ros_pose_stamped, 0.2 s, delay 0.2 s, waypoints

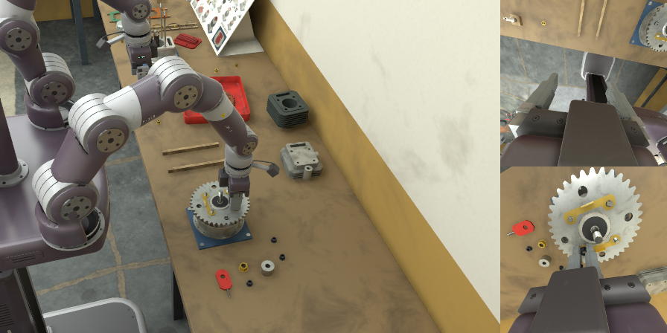R 461 -84 112, 0 1 -100, 17 99 1, 12. L 284 221 311, 1 1 -100, -1 -100 -1, 94. Base. Camera 88 -1007 1199, 29 66 -69, 94 -32 9
right_pose: {position: {x: 0.4607, y: -0.0837, z: 0.1119}, orientation: {x: -0.086, y: -0.996, z: -0.004, w: 0.001}}
right_gripper: {position: 0.0120}
left_pose: {position: {x: 0.2843, y: 0.2208, z: 0.3114}, orientation: {x: -1.000, y: 0.004, z: -0.004, w: 0.003}}
left_gripper: {position: 0.0940}
base: {forward: 0.0000, left: 0.0000, turn_left: 0.000}

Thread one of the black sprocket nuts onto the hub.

right_pose: {position: {x: 0.4609, y: -0.0840, z: 0.1092}, orientation: {x: -0.088, y: -0.996, z: -0.005, w: 0.001}}
right_gripper: {position: 0.0000}
left_pose: {position: {x: 0.2852, y: 0.2207, z: 0.3110}, orientation: {x: -1.000, y: 0.000, z: 0.000, w: 0.000}}
base: {forward: -0.0003, left: 0.0010, turn_left: 0.000}
